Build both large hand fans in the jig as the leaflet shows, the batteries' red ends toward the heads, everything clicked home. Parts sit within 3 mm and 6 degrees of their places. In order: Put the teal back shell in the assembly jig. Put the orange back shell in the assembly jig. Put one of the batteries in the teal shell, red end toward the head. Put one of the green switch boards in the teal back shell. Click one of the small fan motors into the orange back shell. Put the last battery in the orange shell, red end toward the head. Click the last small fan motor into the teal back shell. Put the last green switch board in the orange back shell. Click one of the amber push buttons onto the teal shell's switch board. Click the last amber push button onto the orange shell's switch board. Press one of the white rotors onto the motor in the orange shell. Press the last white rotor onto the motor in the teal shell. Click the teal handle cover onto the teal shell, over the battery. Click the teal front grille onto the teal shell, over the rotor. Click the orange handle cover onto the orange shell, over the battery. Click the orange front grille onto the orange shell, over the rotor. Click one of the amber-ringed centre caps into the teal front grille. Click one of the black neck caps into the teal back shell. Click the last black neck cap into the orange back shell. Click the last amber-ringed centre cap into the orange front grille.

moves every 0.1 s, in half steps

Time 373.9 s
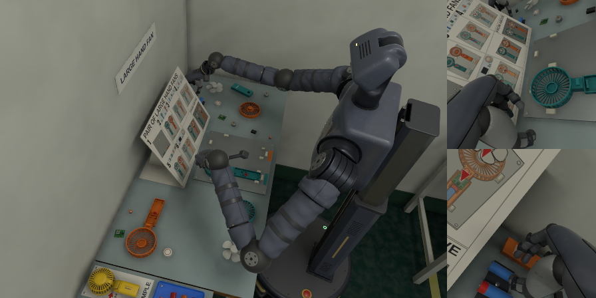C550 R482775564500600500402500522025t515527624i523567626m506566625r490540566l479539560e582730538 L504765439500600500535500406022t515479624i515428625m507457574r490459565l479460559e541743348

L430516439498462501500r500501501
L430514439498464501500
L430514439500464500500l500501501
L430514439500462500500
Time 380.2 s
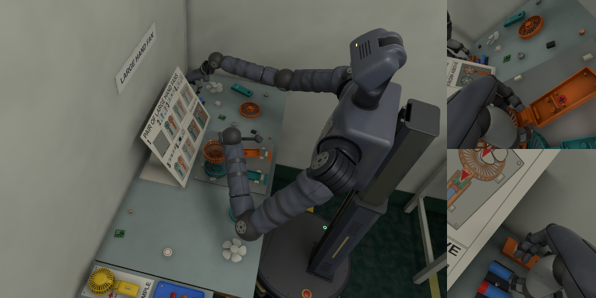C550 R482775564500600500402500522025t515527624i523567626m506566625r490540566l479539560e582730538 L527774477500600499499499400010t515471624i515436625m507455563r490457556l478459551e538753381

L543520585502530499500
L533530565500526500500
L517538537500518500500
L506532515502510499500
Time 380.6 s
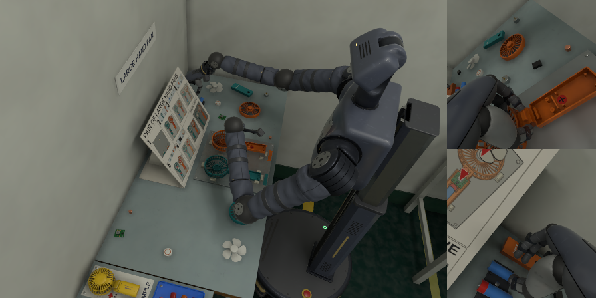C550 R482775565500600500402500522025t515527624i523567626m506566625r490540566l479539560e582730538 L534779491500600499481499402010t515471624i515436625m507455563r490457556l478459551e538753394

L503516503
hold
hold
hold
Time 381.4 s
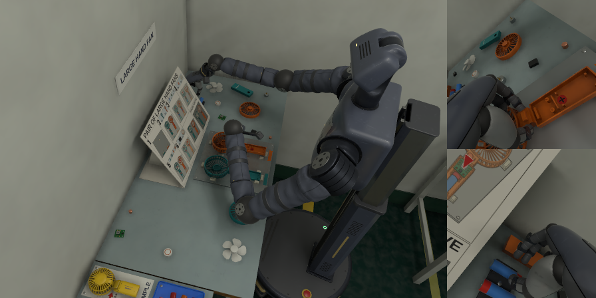C550 R482778564500600500402500522025t515527624i523567626m506566625r490540566l479539560e582731537 L535783492500600500478500402010t515471624i515436625m507455563r490457556l478459551e539754394

R500544500 L500512500
R501536498 L500510500
R500524500 L500508500
R500512500 L500506500
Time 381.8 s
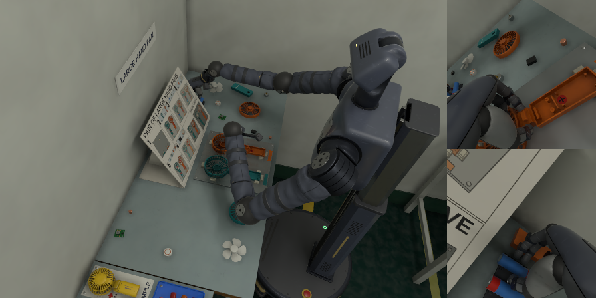C550 R482787565500600500402500522025t515527624i523567626m506566625r490540566l479539560e581732535 L535785492500600500478500402010t515471624i515436625m507455563r490457556l478459551e540755393

L500506500
hold
hold
hold
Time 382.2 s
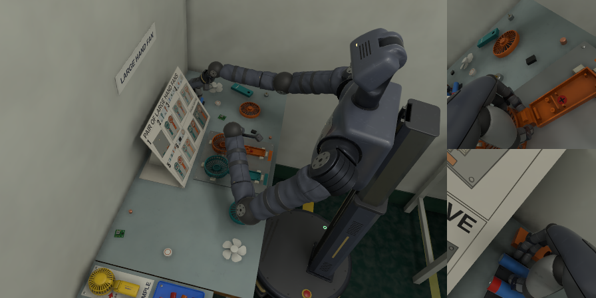C550 R482788564500600500402500522025t515527624i523567626m506567625r490540566l479539560e581732535 L535786492500600500478500402010t515471624i515436625m507455563r490457556l478459551e540755393

hold
R501500502t500505500i500494500m500495500 L500500500t501489497i502511497
L500498500t500499500i500501500
Rt500505500i500493500m500495500 Lt500501500i500499500
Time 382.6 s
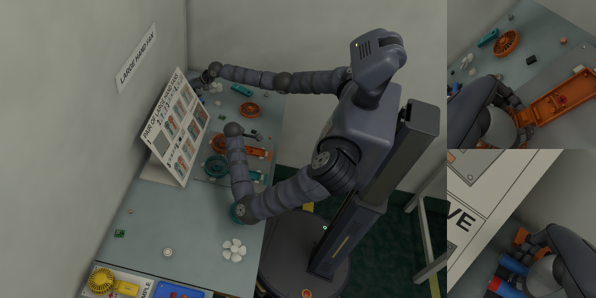C550 R482788565500600500402500522017t515530624i523563626m506563626r490540566l479539560e581732535 L535786492500600500478500402011t515472624i515435625m507455563r490457556l478459551e540755393

Rt500504500i500493500m500495500 Lt500502500i500497500
Rt500499500i500498499m500494500 L500496500t500503500i500497500
R500500500t500505499i500497499m500498499 L499490498t500507500i500493500m500501502r500501502l500500501
Rt501512496i499495497m500497497r500500497l500500498 L496472495501500502500t500512500i500489500m500501506r500500504
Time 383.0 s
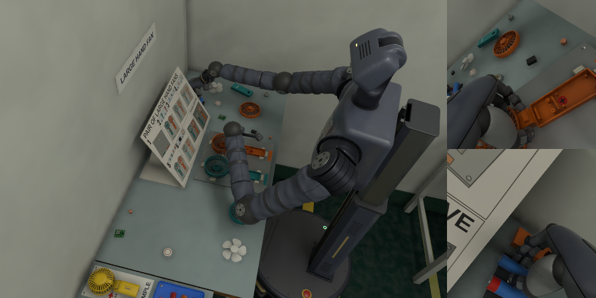C550 R482788565500600500402500522015t515529625i524560626m506559626r490540566l479539560e581732535 L535785492500600500478500402016t514475624i515432625m507456563r490457556l478459551e539755393

R502496499t502519494i499492497m500495496l501500497 L490456486i500490500m499501508r500501503l501502505
R508476498500498500500i498491497m500493497r500500497 L471456463502498506500r500502506l501501503
R522458496500494500500r500500497l501501497 L449464438503496510500m500500505r500501505l501502504
R555460488500482500500r500500497 L439480424503496512500t501501500r500501505l501502503
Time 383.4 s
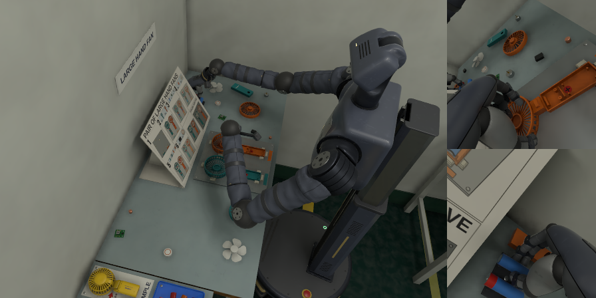C550 R484783564500600500402500520013t515532624i524560626m507560625r490540563l479540556e584734537 L528776484496600501480500402031t514485624i515421625m506457572r490460563l478460556e536752386

R588470479500470500500r500500497l500500498 L436494421503498512500m500500502r500500502l501501503
R604482470500464500500m499493497r500500497l500500498 L436500421503498510500r500500502l500500502
R603490460498464501500 L434500423503496510500m500500501
R589494441498464499500r500501497l500501498 L434502421501496512500
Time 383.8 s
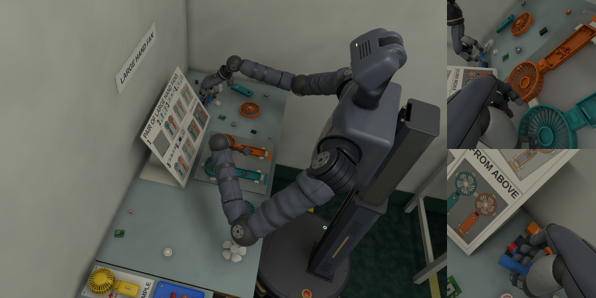C550 R505779558499600501400499496013t515532624i523560626m506560625r490540559l479540553e606743546 L513775467487599504482502402032t515486624i515421625m506457574r490460566l479461559e534748369

R576496424499462498500 L433504419501496512500
R565496413499462498500 L433504419503496512500e513482438
R556498405498464499500r500501499l500501499 L434502421503496512500
R549498401498464499500 L434504421501496510500
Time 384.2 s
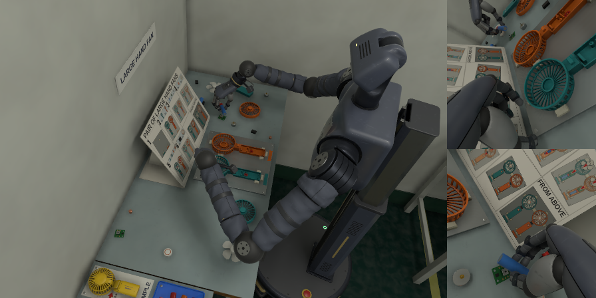C550 R519778539499600501405500468013t515532624i523560626m506560625r490541557l478541552e619746547 L497776450478597506485502401032t515486624i515421625m506457574r490460566l478461559e537743355

R542498399498464499500 L434504421501496510500
R537498398498464499500r499501499l500500499 L434502421503496512500
R537498396499464498500 L434502421503496512500
R537498396500464500500 L434504421501496512500
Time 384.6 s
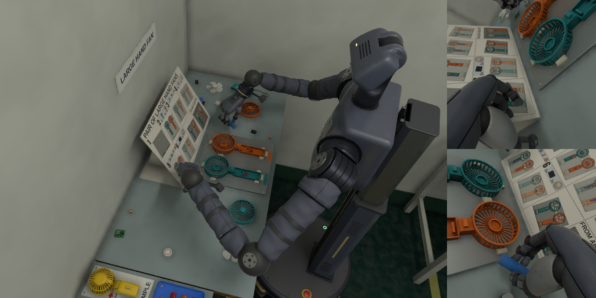C550 R528777516500600501417500444013t515532624i523560626m506560625r490542556l478542551e621749545 L482776432470595507487503401032t515486624i515421625m506457574r490460566l478461559e539738344

R537498398498464501500 L434502421501496512500
R537498398498464499500 L436502421501496512500
R537498398499464498500 L434502421501496512500
R535496398500464500500 L434502421501496512500
